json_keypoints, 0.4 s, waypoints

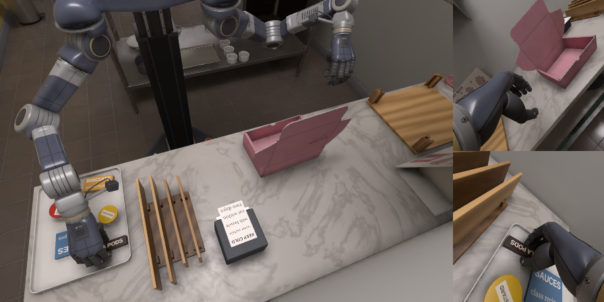R 610 -310 840, 2 0 -100, 100 1 2, 27, tips 15 24 125, 21 66 126, 4 66 126, -12 66 122, -27 69 109. L 328 540 1007, 16 -6 -99, -93 34 -17, 42, tips 15 -18 124, 21 -75 126, 4 -76 125, -13 -76 122, -27 -78 109. Base. Camera 858 -52 1567, -52 20 -83, 33 94 3
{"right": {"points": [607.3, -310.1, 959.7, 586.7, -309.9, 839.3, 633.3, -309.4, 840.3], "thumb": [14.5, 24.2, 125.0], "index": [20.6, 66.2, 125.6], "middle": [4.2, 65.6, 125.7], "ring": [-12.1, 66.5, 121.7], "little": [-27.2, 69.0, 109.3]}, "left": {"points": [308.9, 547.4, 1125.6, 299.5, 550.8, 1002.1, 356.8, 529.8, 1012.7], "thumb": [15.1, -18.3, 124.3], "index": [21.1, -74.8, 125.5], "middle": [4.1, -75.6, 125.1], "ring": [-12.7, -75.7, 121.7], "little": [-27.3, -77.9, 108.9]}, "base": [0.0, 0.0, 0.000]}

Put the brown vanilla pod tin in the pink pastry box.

{"right": {"points": [607.7, -310.4, 958.1, 596.4, -310.1, 837.8, 624.6, -309.8, 838.5], "thumb": [15.5, 27.6, 124.2], "index": [20.6, 57.6, 125.6], "middle": [4.2, 63.6, 124.8], "ring": [-12.2, 63.1, 121.9], "little": [-27.2, 61.2, 109.4]}, "left": {"points": [309.3, 547.0, 1125.7, 299.8, 550.5, 1002.2, 357.1, 529.5, 1012.7], "thumb": [15.3, -18.9, 123.8], "index": [21.1, -75.4, 124.8], "middle": [4.1, -74.9, 125.9], "ring": [-12.7, -76.3, 121.6], "little": [-27.4, -77.7, 109.0]}, "base": [-0.1, 0.2, 0.000]}
